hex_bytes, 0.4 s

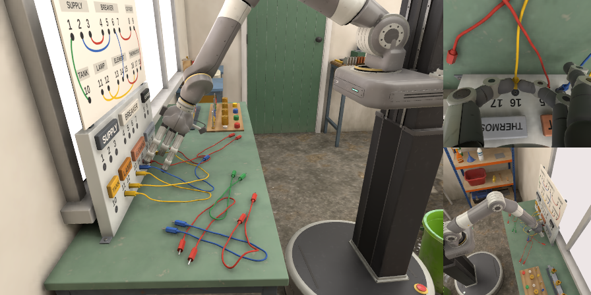R -225 426 919, -51 86 -7, 2 -7 -100, 5, tips 0 -17 160, 30 91 178, 0 11 161, -30 91 177. Camera 479, -2 41 91, 100 4 0

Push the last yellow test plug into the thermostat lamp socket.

7DD7F78157EE7E67E5FFF8007F380D8008287E780081381380083F7E8
